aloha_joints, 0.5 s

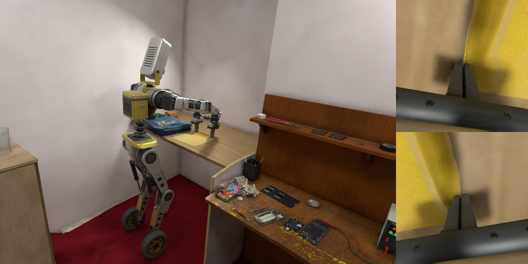R joints 80 6 -107 39 101 -71 -68, 571 -86 839, -4 5 -100, 98 18 -3, 2. L joints 80 14 -105 58 95 -69 -36, 539 82 839, -2 -6 -100, -98 -18 3, 2. Torso joints 443. Base. Camera -720 -1420 1492, 61 72 -32, 77 -63 6
[1.399, 0.237, -1.825, 1.005, 1.650, -1.207, -0.624, 0.02, 1.392, 0.096, -1.864, 0.682, 1.765, -1.244, -1.182, 0.02, 0.443, 0.000, 0.000, 0.000]

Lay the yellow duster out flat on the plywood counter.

[1.458, 0.300, -1.839, 1.182, 1.594, -1.201, -0.499, 0.02, 1.484, 0.207, -1.918, 0.939, 1.761, -1.186, -1.047, 0.00, 0.443, 0.000, 0.000, 0.000]
